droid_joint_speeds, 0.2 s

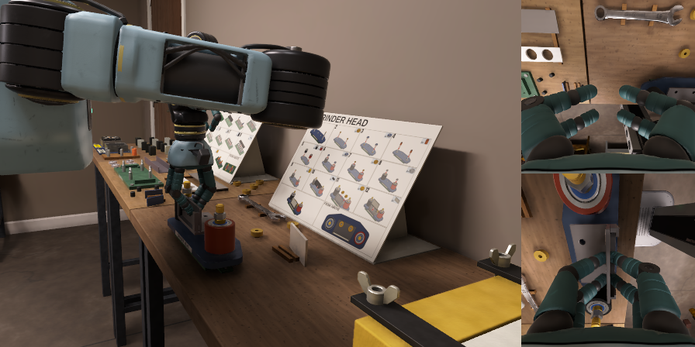R joints 83 20 -93 121 -99 89 102, 306 3 96, 0 0 -100, -100 1 0, 0, tips 18 -6 130, 19 7 131, -19 7 130, -19 -6 131. L joints 106 66 -96 116 -80 94 -39, 423 262 205, 0 -1 -100, 2 -100 1, 24, tips 19 20 109, 19 -20 109, -19 -19 109, -19 20 109. Torso joints 734. Base. Camera 62 -745 334, 46 86 -21, 88 -47 3

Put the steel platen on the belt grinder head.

[-0.06, -0.01, -0.07, -0.03, -0.09, -0.06, -0.01, 1.00, 0.000, 0.000, 0.000, 0.000, 0.000, 0.000, 0.000, 0.000, 0.000, 0.000, 0.000, 0.000, 0.00, 0.00, 0.00, 0.00, 0.00, 0.00, 0.00, 0.79, 0.000, 0.000, 0.000, 0.000, 0.000, 0.000, 0.000, 0.000, 0.000, 0.000, 0.000, 0.000, 0.000, 0.000, 0.000, 0.00]
